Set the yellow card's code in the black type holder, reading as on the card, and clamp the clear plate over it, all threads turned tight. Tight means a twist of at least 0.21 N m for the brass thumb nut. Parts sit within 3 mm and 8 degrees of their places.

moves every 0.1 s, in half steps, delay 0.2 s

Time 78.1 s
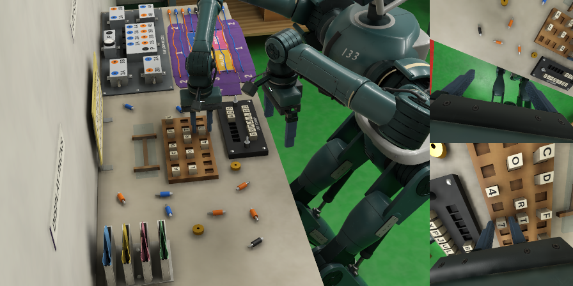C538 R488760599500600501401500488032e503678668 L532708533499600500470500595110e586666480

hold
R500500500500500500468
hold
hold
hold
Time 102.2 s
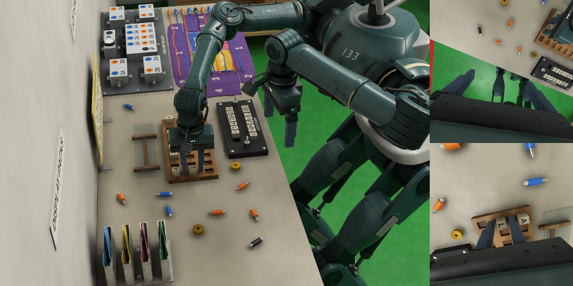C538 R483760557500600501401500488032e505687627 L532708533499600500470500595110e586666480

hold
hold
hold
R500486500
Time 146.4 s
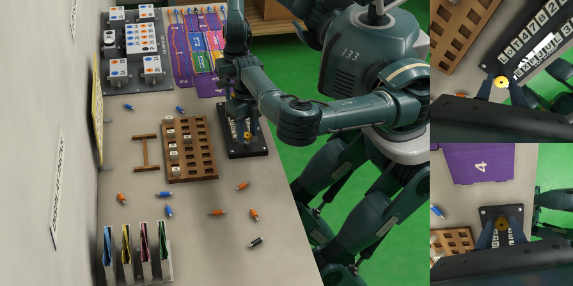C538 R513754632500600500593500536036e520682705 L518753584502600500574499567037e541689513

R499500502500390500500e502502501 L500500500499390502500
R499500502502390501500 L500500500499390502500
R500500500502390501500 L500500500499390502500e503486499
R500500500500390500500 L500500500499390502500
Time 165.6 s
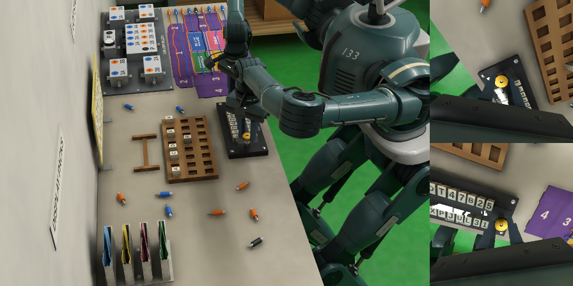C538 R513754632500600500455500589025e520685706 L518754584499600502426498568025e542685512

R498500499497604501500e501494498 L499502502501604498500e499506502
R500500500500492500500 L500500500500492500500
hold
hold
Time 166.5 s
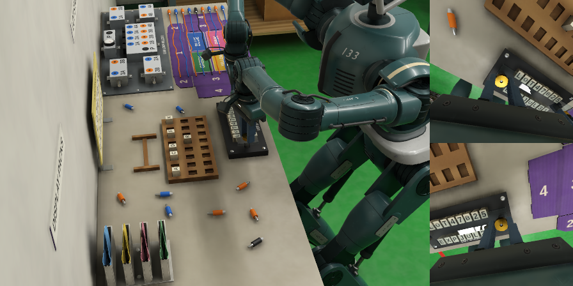C538 R513754632500600500490500600025e520684706 L518754584500600502456499590025e542686512

R500500500500546500500 L500500500500544500500
R500500500500530500500 L500500500500528500500
R500500500500514500500
hold
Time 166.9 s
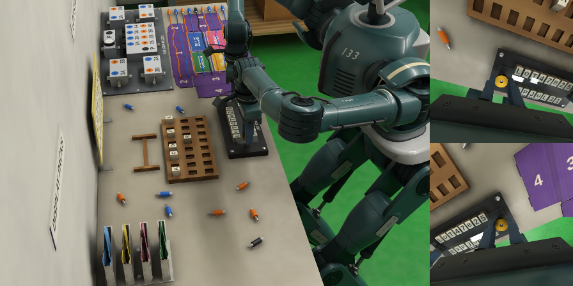C538 R513754632500600500519500598025e519684705 L518754584500600501486499599025e542687512

hold
L500500500500518500500
L500500500501540498500
L500500500501564498500
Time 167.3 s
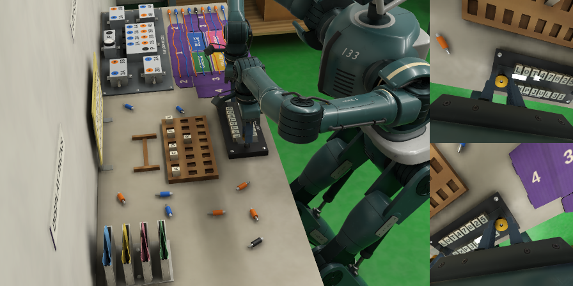C538 R513754632500600500521500598025e519684705 L518754584500600501489499599025e542687512

L500500500501584498500
L500500500501592498500
L500500500501592498500
L500500500501592498500
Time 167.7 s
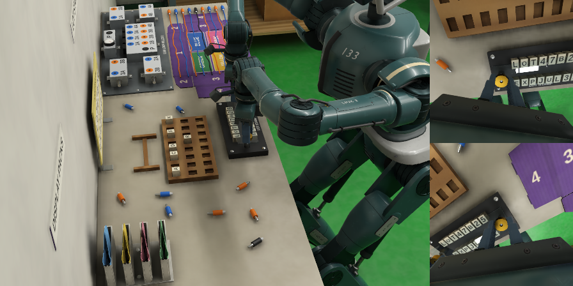C538 R513754632500600500521500598025e519684705 L518754584501600501540499591025e541689512

L500500500501586498500
L500500500501554498500e500500500
R500500500500500500500 L500500500500496500500
hold
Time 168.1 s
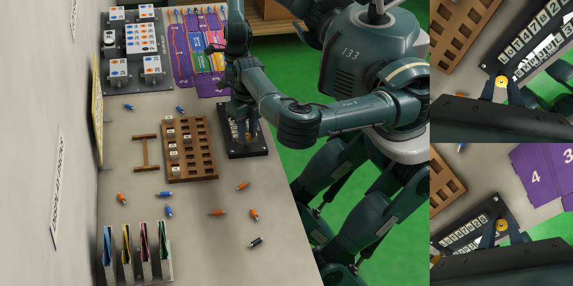C538 R513754632500600500522500598025e519684705 L518754584501600500587499550025e541690512

hold
hold
hold
L500500500500516500500
L500500500500532500500
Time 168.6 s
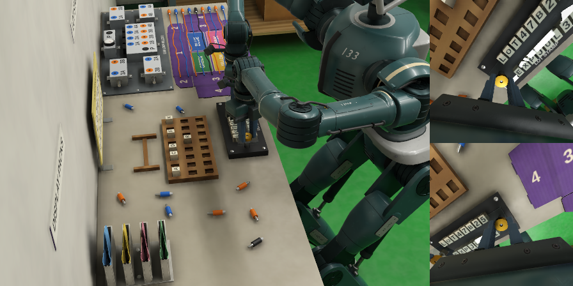C538 R513754632500600500521500598025e519685705 L518754584501600500584499555025e541690512

L500500500500526500500
hold
hold
R500500500500500500515 L500500500500504500515
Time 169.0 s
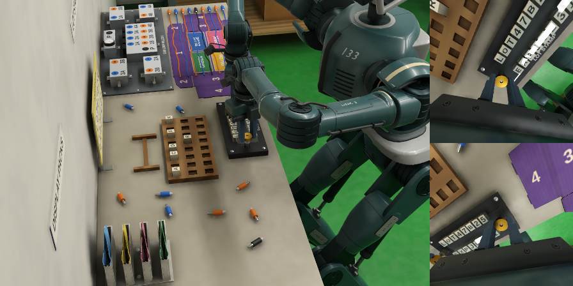C538 R513754632500600500521500598025e519685705 L518754584501600500590500543025e541690512

hold
hold
hold
R500496500 L500496500
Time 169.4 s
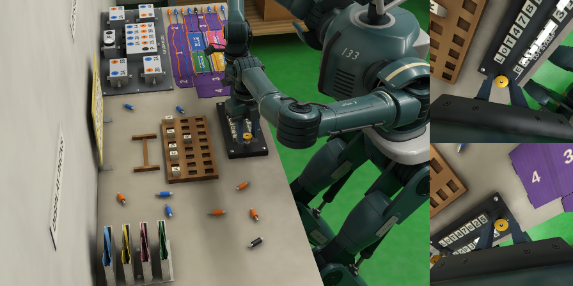C538 R513754632500600500521500598040e519685705 L518754584501600499591500541040e541690512

R500480500 L500480500
R500462500 L500462500
R504450502 L503450499
R506444505 L506444496
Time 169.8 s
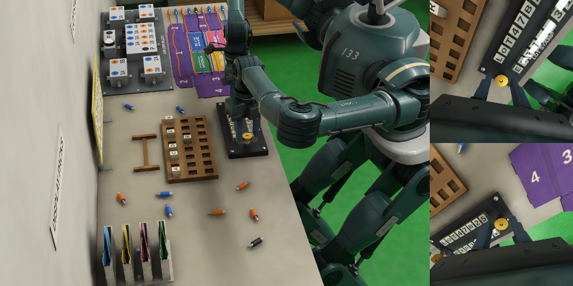C538 R513751632500600500521500598040e520683706 L518751584501600500591500541040e541688512

R514444513 L516444490
R522448519 L525448485
R529456527 L536456482
R532464531 L540464477
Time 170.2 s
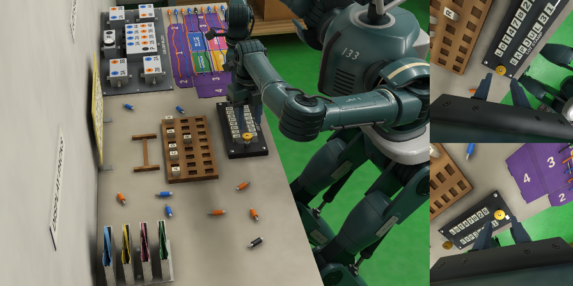C538 R515739634499600500521500598040e524681709 L521739582501600500591500541040e544682510

R527474527 L534474481
R520484519 L524484487
R509494509 L512494493
hold
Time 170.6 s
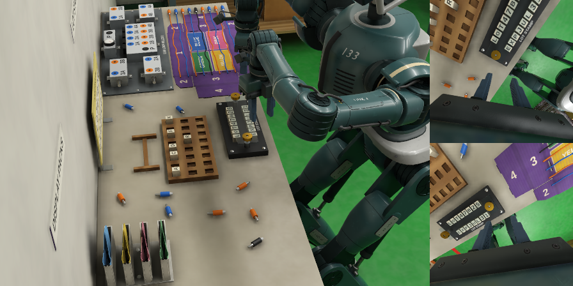C538 R521732640499600500521500598040e530682715 L528732578500600500591500541040e547679505

R500500500
hold
hold
hold
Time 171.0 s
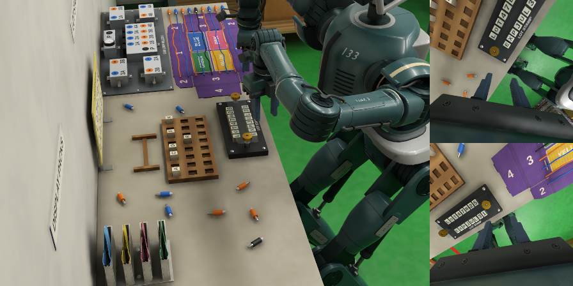C538 R522732641499600501521500598040e531682715 L529731578501600500591500541040e548679504

hold
hold
hold
hold
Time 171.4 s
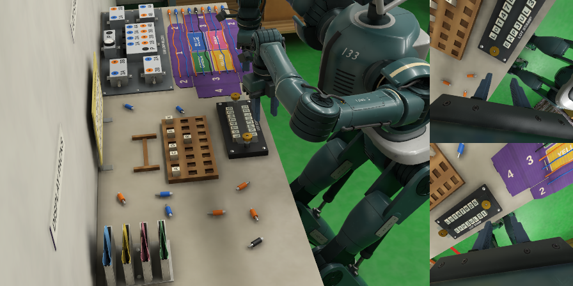C538 R522732641500600501521500598040e531682715 L529731578501600500591500541040e548679504

hold
hold
hold
hold
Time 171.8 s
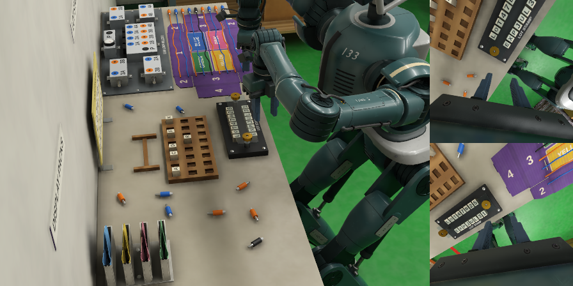C538 R522732641500600501521500598040e531682715 L529731578501600500591500541040e548679504

done
